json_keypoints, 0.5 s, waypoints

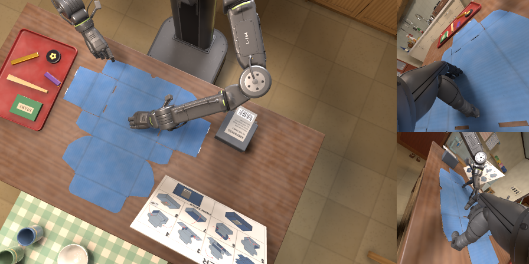R 359 -131 68, 12 19 -97, 52 82 22, 38, tips 13 5 95, 13 74 96, 5 36 63, -9 34 56, -18 33 50. L 523 89 13, 2 -2 -100, -30 95 -3, 81, tips 13 10 103, 18 -89 104, 3 -91 105, -11 -90 102, -24 -88 86. Base. Camera 607 341 1047, -12 -5 -99, -41 91 1
{"right": {"points": [343.7, -153.3, 185.4, 343.4, -154.8, 61.9, 373.7, -106.7, 75.0], "thumb": [13.2, 4.5, 95.5], "index": [12.9, 74.5, 96.3], "middle": [5.1, 36.5, 62.7], "ring": [-8.5, 33.7, 55.8], "little": [-17.7, 33.2, 50.0]}, "left": {"points": [521.0, 92.0, 132.6, 507.9, 137.4, 11.4, 538.6, 41.6, 14.0], "thumb": [12.6, 10.0, 102.7], "index": [17.7, -89.1, 104.2], "middle": [3.0, -91.1, 104.9], "ring": [-10.5, -90.1, 102.1], "little": [-23.7, -88.0, 85.7]}, "base": [0.0, 0.0, 0.000]}

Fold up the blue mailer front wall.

{"right": {"points": [334.5, -198.1, 134.3, 342.6, -187.4, 11.5, 375.2, -143.0, 31.6], "thumb": [13.0, 4.3, 95.7], "index": [12.9, 74.5, 96.5], "middle": [5.1, 37.2, 62.2], "ring": [-8.6, 33.0, 55.4], "little": [-18.2, 33.3, 49.8]}, "left": {"points": [521.1, 92.2, 123.6, 507.5, 135.9, 3.6, 535.2, 48.6, 3.6], "thumb": [12.6, 5.8, 103.6], "index": [17.7, -89.0, 104.3], "middle": [5.0, -69.0, 106.9], "little": [-23.7, -87.9, 85.7]}, "base": [0.0, -0.2, 0.000]}
